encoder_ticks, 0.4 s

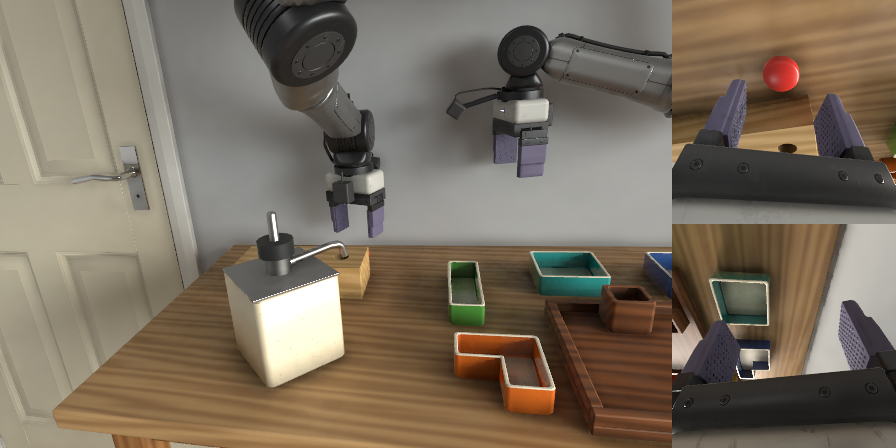R joints -2 13 -31 116 11 -108 -21, 321 -125 183, 0 0 -100, 83 -56 0, 94. L joints 48 11 -86 56 57 -65 -19, 515 68 77, -1 0 -100, -94 -33 1, 65. Torso joints 727. Base. Camera -122 543 361, 78 -53 -33, -58 -81 -8
2029,2197,1697,3371,2171,822,1812,94,2593,2175,1067,2688,2692,1310,1828,65,727,0,0,2048

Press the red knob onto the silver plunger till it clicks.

2029,2197,1697,3372,2171,823,1812,94,2585,2157,1067,2646,2687,1333,1811,65,727,0,0,2048
